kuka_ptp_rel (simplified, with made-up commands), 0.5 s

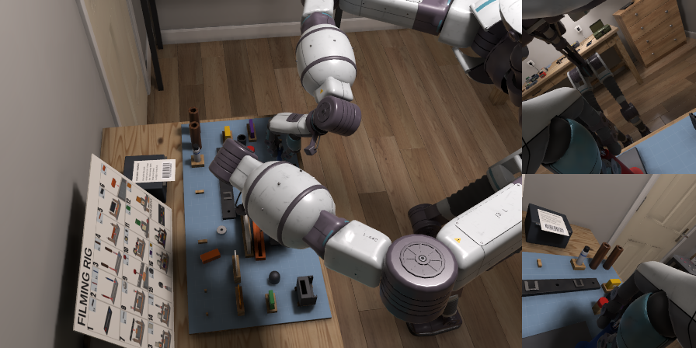R joints 121 35 -99 124 55 -112 131, 644 -106 114, 7 -6 -100, 69 -72 9, 6, tips 22 44 153, 34 71 155, 8 70 155. L joints 122 31 -100 86 128 -104 -121, 652 102 116, -9 -1 -100, 100 4 -9, 6, tips 22 -44 153, 34 -69 155, 9 -71 155. Torso joints 404. Base. Camera 828 760 1167, -9 -60 -79, -99 13 1

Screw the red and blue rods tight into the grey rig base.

R: PTP_REL {A1 3.50, A2 16.67, A3 -4.54, A4 7.37, A5 -11.48, A6 40.34, A7 -47.51}
R: GRIP(15.8)
R: SET_thumb({thumb_x 0.0, thumb_y -4.8, thumb_z 0.3})
R: SET_index({index_x 0.2, index_y 5.4, index_z 0.1})
R: SET_middle({middle_x -0.1, middle_y 6.0, middle_z 0.1})
L: PTP_REL {A1 0.39, A2 13.87, A3 -0.10, A4 10.20, A5 4.70, A6 31.37, A7 37.97}
L: GRIP(19.5)
L: SET_thumb({thumb_x -0.9, thumb_y 5.8, thumb_z 0.2})
L: SET_index({index_x -0.6, index_y -10.5, index_z -0.7})
L: SET_middle({middle_x -0.4, middle_y -7.8, middle_z -0.4})
SET_torso({t1 -1.0})
